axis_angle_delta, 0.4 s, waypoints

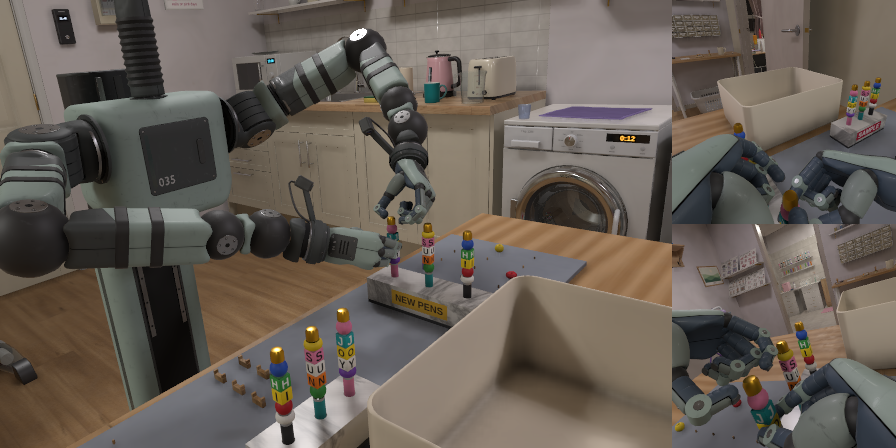R 540 101 108, 2 93 -38, 100 -2 0, 2, tips 12 28 103, 13 47 105, 5 38 53, -8 36 47. L 539 102 146, -15 -70 -70, -98 19 2, 17, tips 14 -19 91, 14 -60 91, 5 -36 62, -8 -34 55. Base. Camera 1003 -509 410, -65 69 -32, 74 67 -8

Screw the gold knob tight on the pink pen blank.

right position: 0.1 0.0 0.0; rotation: 0.87 0.37 -0.33 0.1; gripper: 0.0; thumb: 0.7 3.7 -2.2; index: 0.9 -3.6 -2.6; middle: 0.0 0.0 0.0; ring: 0.0 0.0 0.0
left position: 0.2 0.2 -0.3; rotation: 0.03 -0.01 1.00 38.4; gripper: 1.4; thumb: 0.0 -0.3 0.0; index: 0.0 0.3 0.1; middle: 0.0 0.0 0.0; ring: 0.0 0.0 -0.1
base: 0.0 0.0 0.0
